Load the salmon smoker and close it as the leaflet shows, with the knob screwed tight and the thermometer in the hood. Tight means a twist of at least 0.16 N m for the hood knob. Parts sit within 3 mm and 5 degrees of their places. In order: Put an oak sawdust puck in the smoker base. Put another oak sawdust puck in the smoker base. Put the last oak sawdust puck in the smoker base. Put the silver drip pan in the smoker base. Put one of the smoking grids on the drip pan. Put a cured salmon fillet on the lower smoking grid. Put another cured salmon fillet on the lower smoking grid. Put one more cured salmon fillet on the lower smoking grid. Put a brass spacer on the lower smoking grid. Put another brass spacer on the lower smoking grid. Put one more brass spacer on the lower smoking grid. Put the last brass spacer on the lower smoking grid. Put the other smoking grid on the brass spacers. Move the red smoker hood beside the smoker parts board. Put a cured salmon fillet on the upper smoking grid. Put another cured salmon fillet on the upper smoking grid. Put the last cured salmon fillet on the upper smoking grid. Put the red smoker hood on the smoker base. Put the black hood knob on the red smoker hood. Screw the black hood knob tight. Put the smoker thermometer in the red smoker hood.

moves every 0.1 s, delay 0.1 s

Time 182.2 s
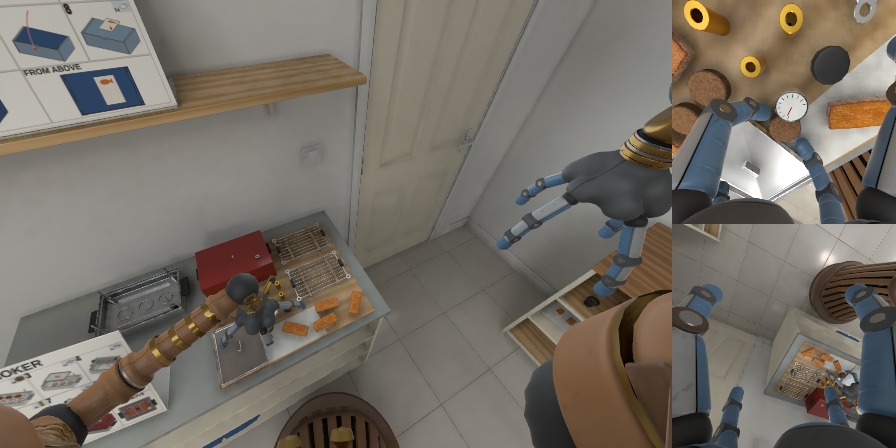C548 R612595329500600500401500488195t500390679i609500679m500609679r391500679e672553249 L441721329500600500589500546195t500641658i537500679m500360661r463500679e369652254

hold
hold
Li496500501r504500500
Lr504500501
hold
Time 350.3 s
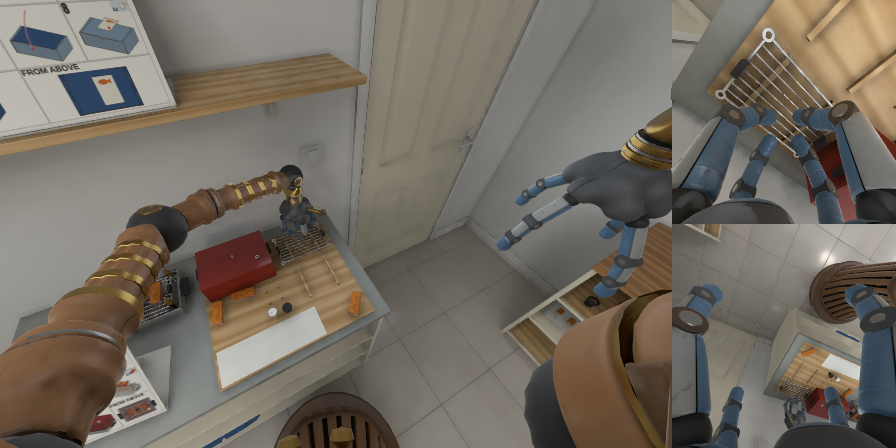C548 R612595328500600500401500488195t500390679i609500679m500609679r391500679e672553247 L465700421500600500546500411046t500535678i530500679m500469679r469500679e406602338

Lt500520502i516500504m500490501r484500504
Lt500520501i517500503m500489502r483500503
Lt500519500i517500503m500488502r483500503
Lt500519499i517500502m500488501r483500502
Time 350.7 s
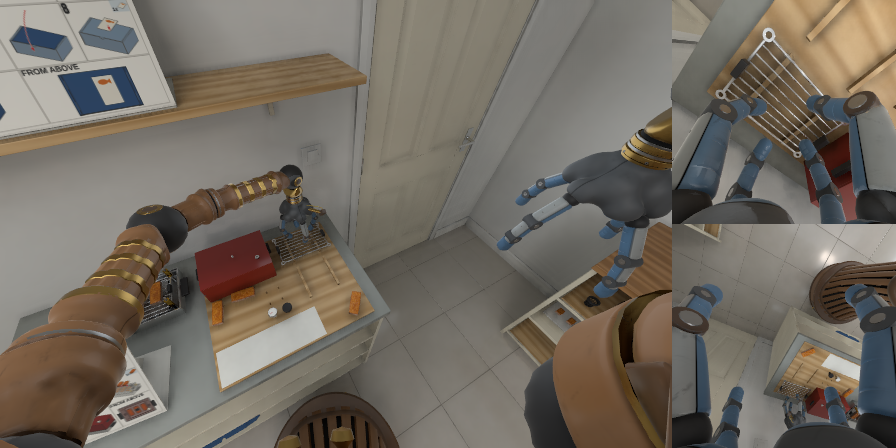C548 R612595328500600500401500488195t500390679i609500679m500609679r391500679e672553247 L465700421500600500546500411081t500559681i550500685m500459680r449500685e406602338

Lt500518498i517500501m500489501r483500501
Li517500500m500489500r483500500
Li517500500m500489500r483500500
Li517500499m500489500r483500499
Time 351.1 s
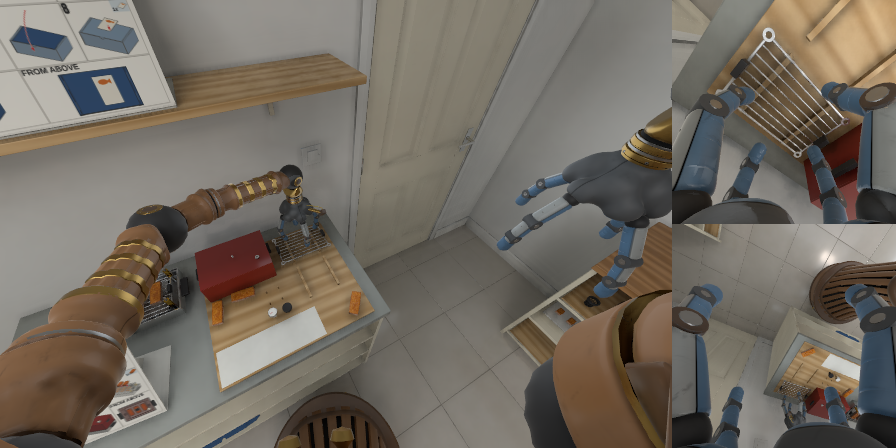C548 R612595328500600500401500488195t500390679i609500679m500609679r391500679e672553247 L465700421500600500546500411112t500578679i568500687m500447681r431500687e406602338

Li517500498m500488500r483500498
Li517500497m500488499r483500497
Li517500496m500489499r483500496
Li517500495m500489498r483500495
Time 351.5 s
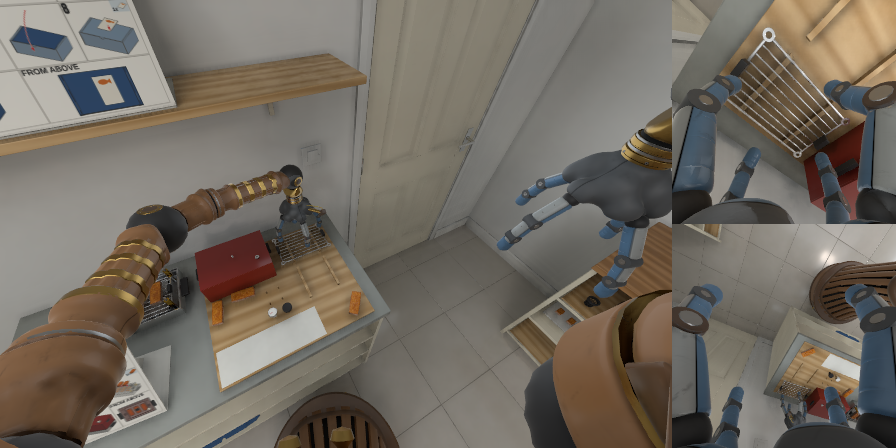C548 R612595328500600500401500488195t500390679i609500679m500609679r391500679e672553247 L465700421500600500546500411127t500580679i588500685m500433681r411500685e406602338

Li517500495m500490499r483500495
Li516500494m500493499r484500494
Li515500494r486500494
Li512500494r489500494
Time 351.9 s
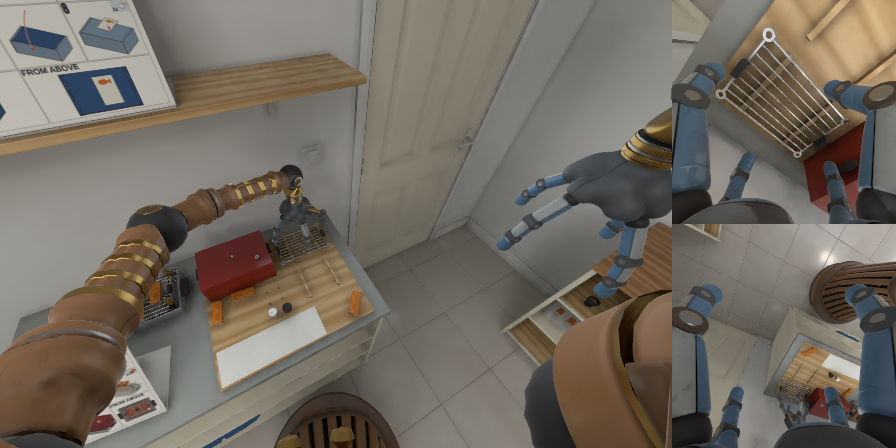C548 R612595328500600500401500488195t500390679i609500679m500609679r391500679e672553247 L465700421500600500546500411139t500580679i609500679m500422679r391500679e406602338

Li512500494r489500494
Lt500499500i508500495r492500495
Lt500497500
Lt500496500
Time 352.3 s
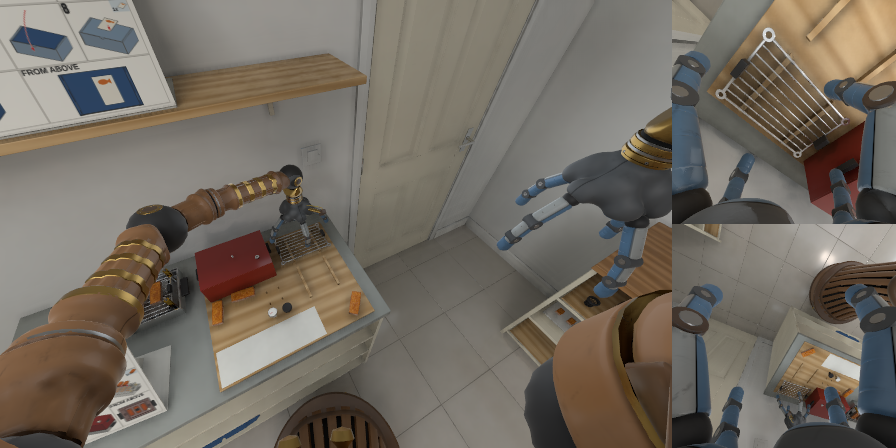C548 R612595328500600500401500488195t500390679i609500679m500609679r391500679e672553247 L465700421500600500546500411140t500580679i623500672m500420679r378500672e406602338

Lt500496499
Lt500498499i501500500r499500500
Lt500502500
Lt500504501
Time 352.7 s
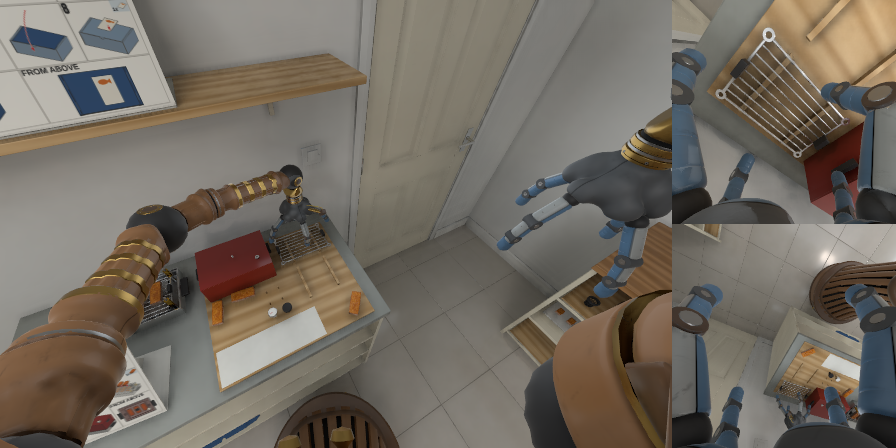C548 R612595328500600500401500488195t500390679i609500679m500609679r391500679e672553247 L465700421500600500546500411138t500578679i625500671m500420679r375500671e406602338

Lt500504501
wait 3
L497507497
L496516496
L497523496e509510500
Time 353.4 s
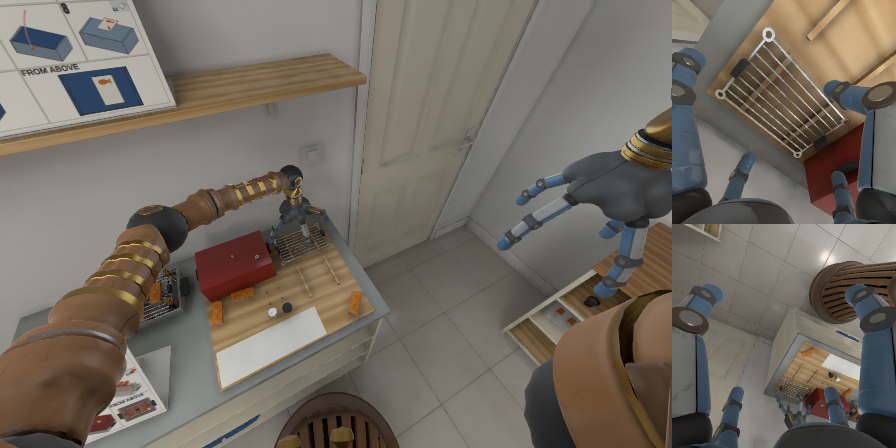C548 R612595328500600500401500488195t500390679i609500679m500609679r391500679e672553247 L464702421500600500546500411140t500580679i625500671m500420679r375500671e406603338

L498525498500501500500
L499524498
L499521498
L499516499
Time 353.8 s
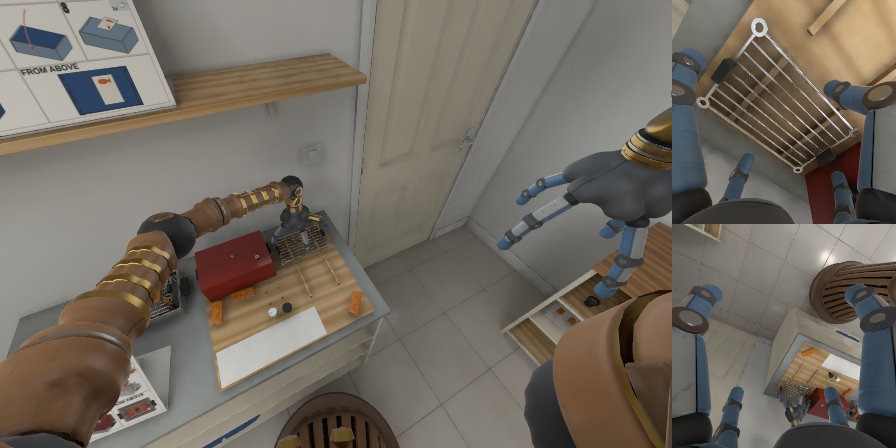C548 R612595328500600500401500488195t500390679i609500679m500609679r391500679e672553247 L464713420500600500545500411140t500580679i625500671m500420679r375500671e410608337

L499511498
L499505498
hold
hold
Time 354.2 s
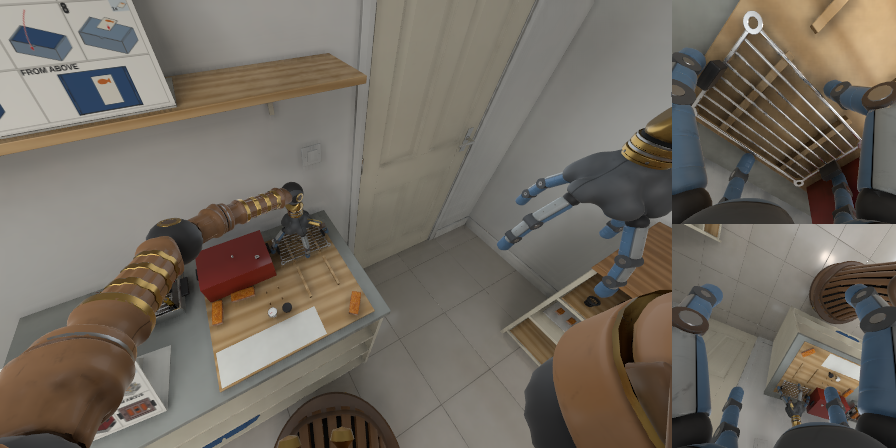C548 R612595328500600500401500488195t500390679i609500679m500609679r391500679e672553247 L464718420500600500545500411140t500580679i625500671m500420679r375500671e412611336

Li492500504r508500504
Li486500507r515500507
Li484500507
Li484500507r516500507
Li484500507r516499507
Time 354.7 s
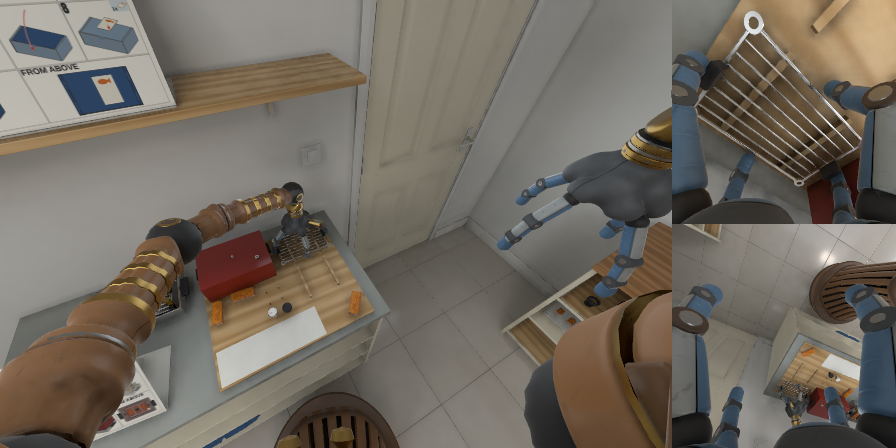C548 R612595328500600500401500488195t500390679i609500679m500609679r391500679e672553248 L464718420500600500545500411140t500580679i622500673m500420679r379500673e412611337

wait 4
L499487499
L499474499e494486505
L499459499e488478505
L498450498e486477504
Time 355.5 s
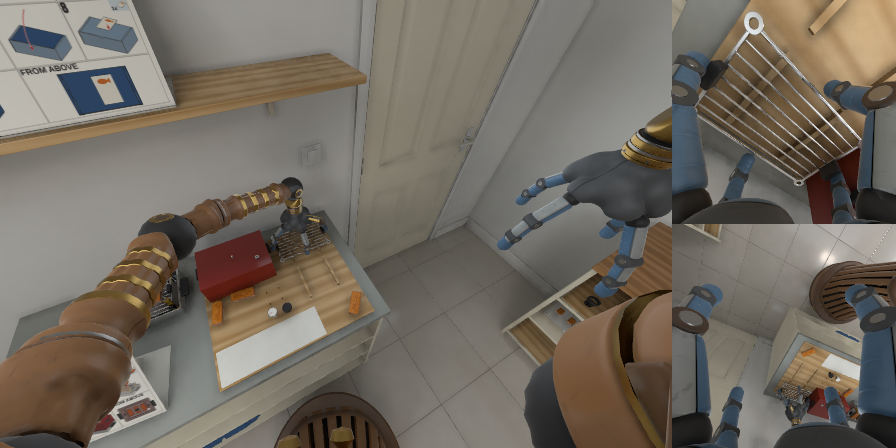C548 R612595328500600500401500488195t500390679i609500679m500609679r391500679e672553247 L464711420500600500545500411140t500580679i622500673m500420679r379499673e409608337

L491449494e480477501
L481454489e473480496
L467469483e465486489
L456484478e460492482
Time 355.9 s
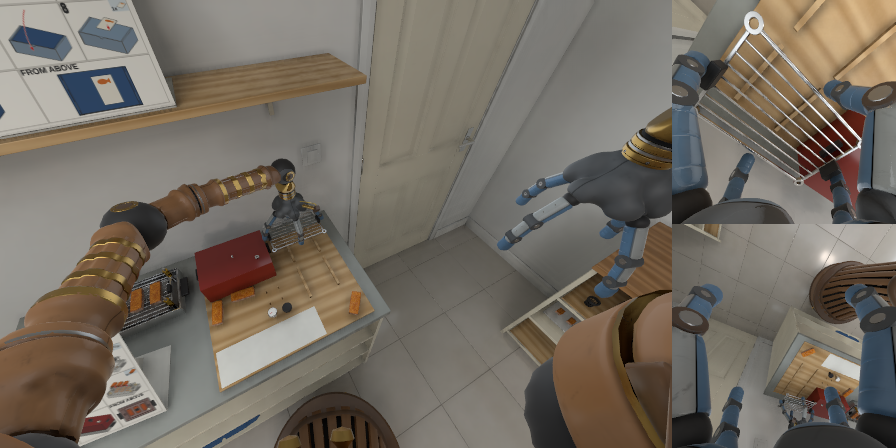C548 R612595328500600500401500488195t500390679i609500679m500609679r391500679e672553247 L458690417500600501545501411140t500580679i622500673m500420679r379499673e397598336

L451493475e459496478
L451497474e461500475
L451499474e464501474
L451499474e466500473
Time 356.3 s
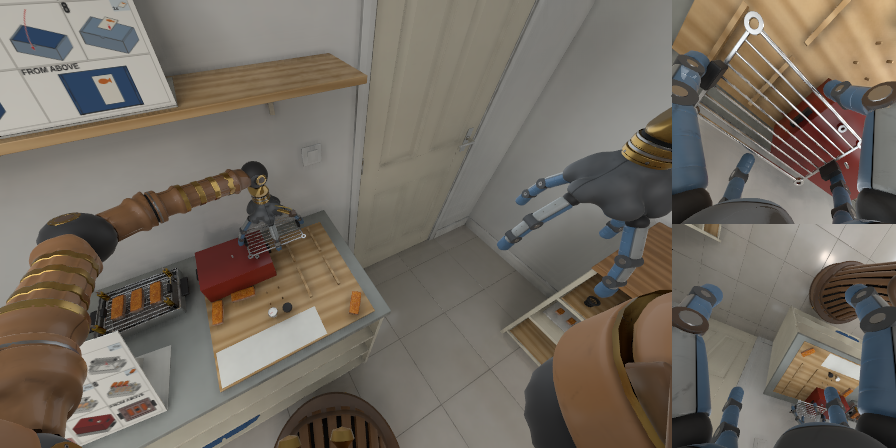C548 R612595328500600500401500488195t500390679i609500679m500609679r391500679e672553247 L437688407500600501545501411140t500580679i622500673m500420679r379499673e378596326

L452499475e468499472
L452499475e470498472
L452499475e471497470
L451499475e473497469
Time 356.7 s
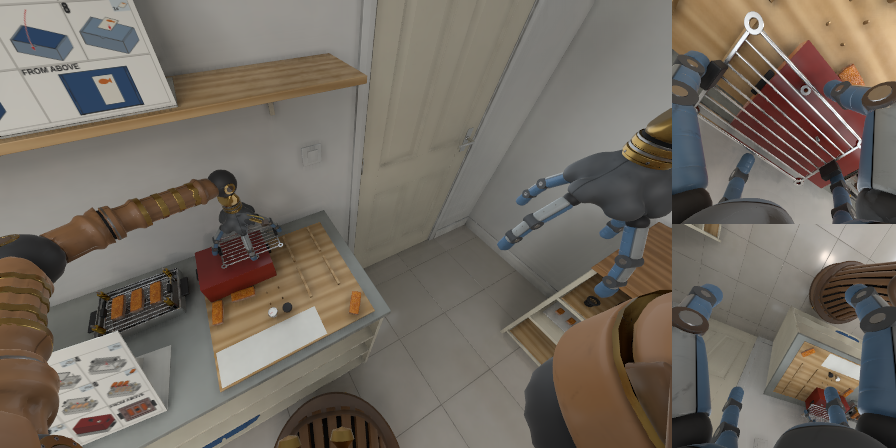C548 R612595328500600500401500488195t500390679i609500679m500609679r391500679e672553247 L413688395500600501545501411140t500580679i622500673m500420679r379499673e358594308

L451498475e475497469
L452498475e477496469
L453499475e479496469
L452499475e481497468
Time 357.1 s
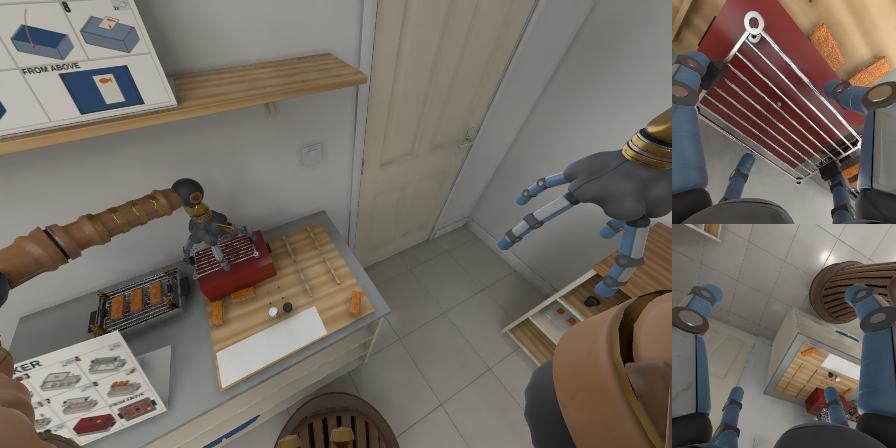C548 R612595328500600500401500488195t500390679i609500679m500609679r391500679e672553248 L395688386500600501545500411140t500580679i622500673m500420679r379499673e349593296

L452499475e483497469
L452498475e484495469
L452499475e486495470
L452499475e488496471
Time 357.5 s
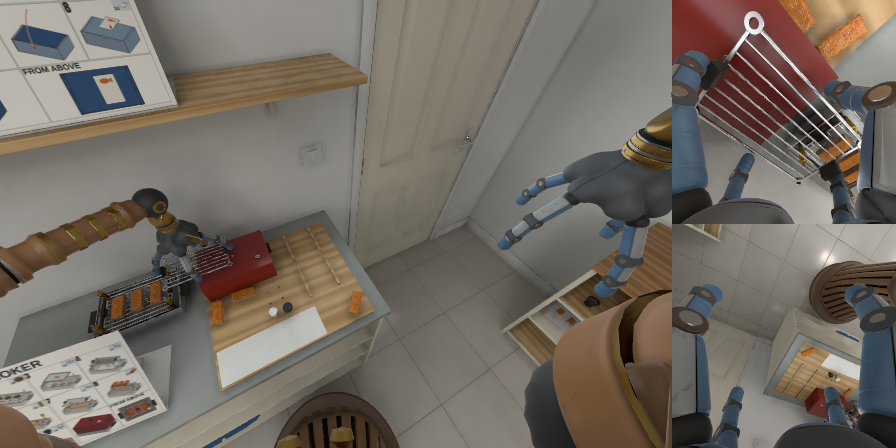C548 R612595329500600500401500488195t500390679i609500679m500609679r391500679e673553248 L373688375500600500545500411140t500580679i622500673m500420679r379499673e341591281

L453499475499499500500e489495470
L453498475e491497472
L453498475e492496473
L453498475e493495475
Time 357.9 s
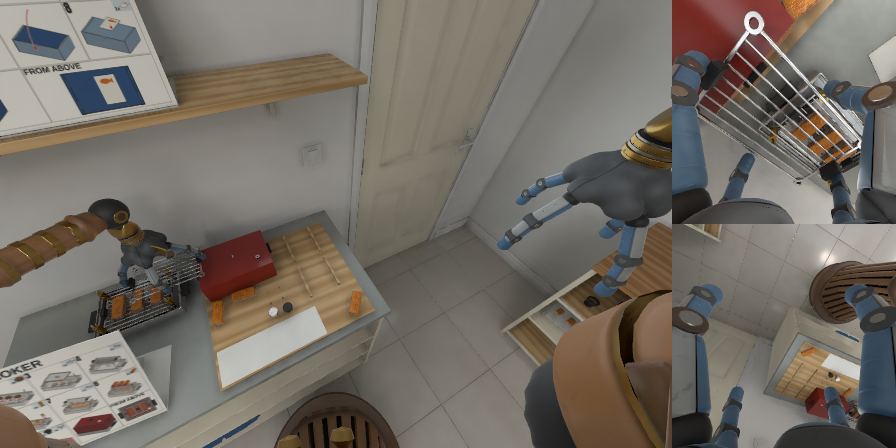C548 R612595329500600500401500488195t500390679i609500679m500609679r391500679e673553248 L352688364501600500545499411140t500580679i622500673m500420679r379499673e336590266

L453498476e494495475
L454499476e496498478
L457503477e497499482
L463508480e499502486
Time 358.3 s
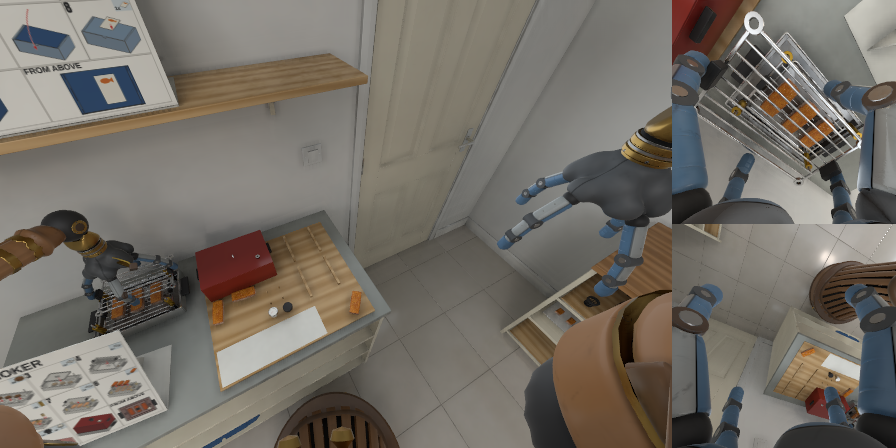C548 R612595329500600500401500488195t500390679i609500679m500609679r391500679e673553248 L331688354501600500545499411140t500580679i622500673m500420679r379499673e333588255

L478514488500500501500e501508494
L493517496e502509503
L501512499
hold
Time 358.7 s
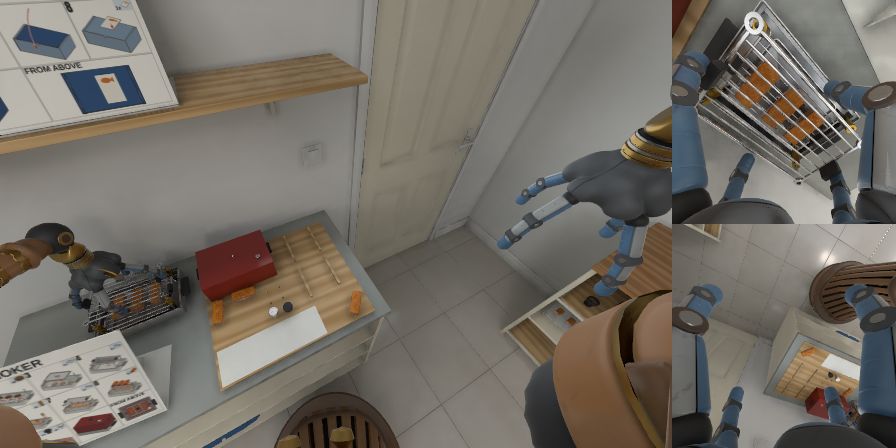C548 R612594329500600500401500488195t500390679i609500679m500609679r391500679e673553249 L323695350501600500545499411140t500580679i622500673m500420679r379499673e333591251

hold
hold
hold
hold
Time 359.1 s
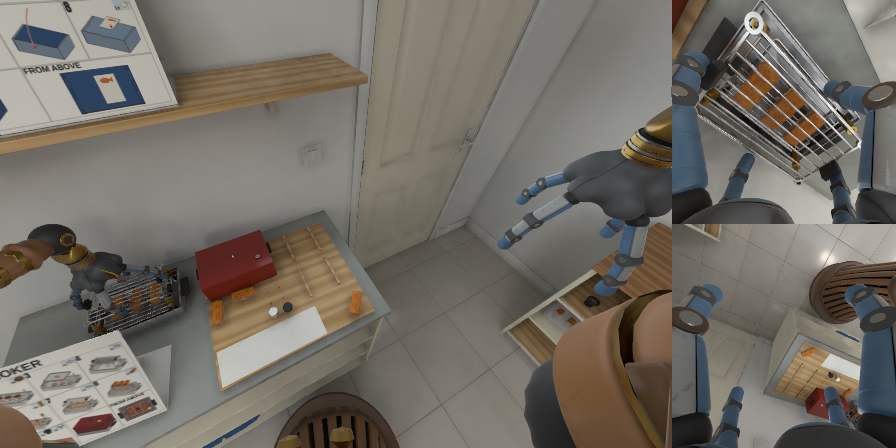C548 R612595329500600500401500488195t500390679i609500679m500609679r391500679e673553248 L323695350500600500545500411140t500580679i622500673m500420679r379499673e333591251

L502499500
hold
L502498500
hold
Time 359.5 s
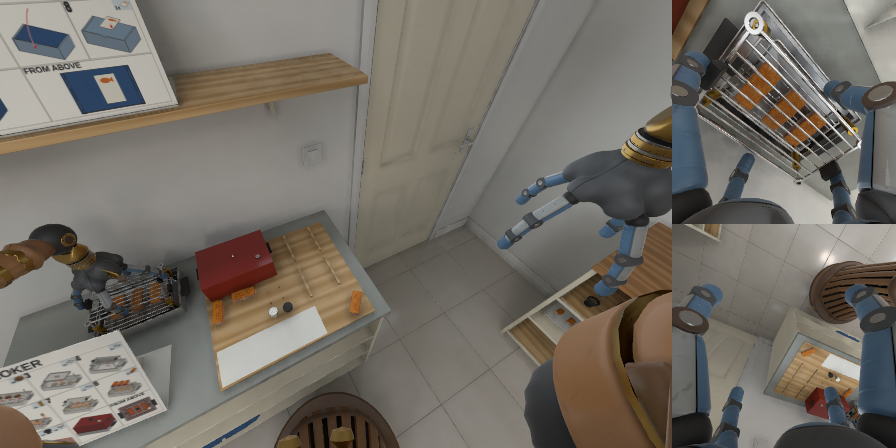C548 R612595329500600500401500488195t500390679i609500679m500609679r391500679e673553248 L324695350500600500545500411140t500580679i622500673m500420679r379499673e333591251

hold
hold
L500500499
L500502499
L501504499501501500500
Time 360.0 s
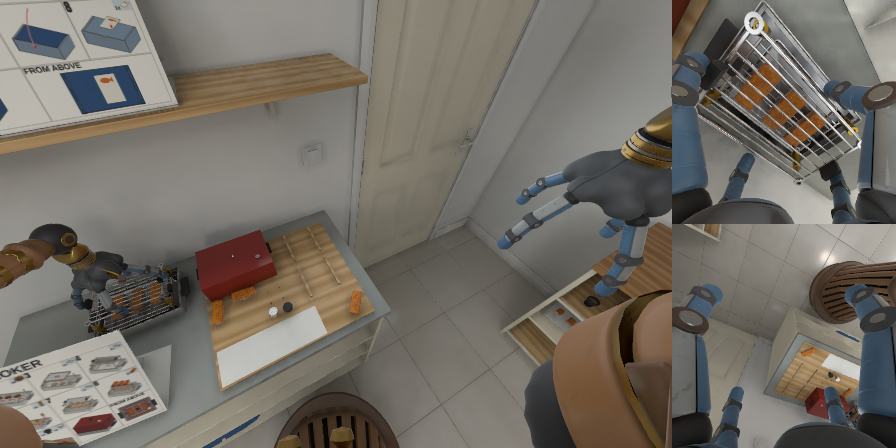C548 R612595329500600500401500488195t500390679i609500679m500609679r391500679e673553248 L323695350500600500545500411140t500580679i622500673m500420679r379499673e333591251

L501506499
L500507498500500500500
L500507499
L501507499
